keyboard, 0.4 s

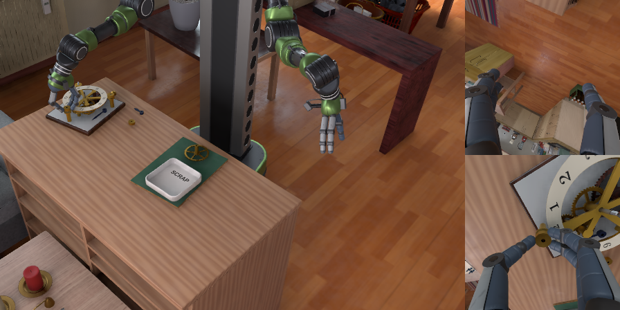R -562 1187 1558, 1 100 0, 76 -1 65, 19, tips 0 -19 145, 12 16 146, -12 17 146. L 354 1016 1205, 15 88 -45, 48 33 81, 126, tips 0 75 145, 12 -74 147, -12 -74 147. Base. Camera 2073, 3 67 74, 100 -4 0

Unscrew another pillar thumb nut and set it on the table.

R> r1 e46 z7 thumb 0 -3 0 index 0 4 0 middle 0 3 0
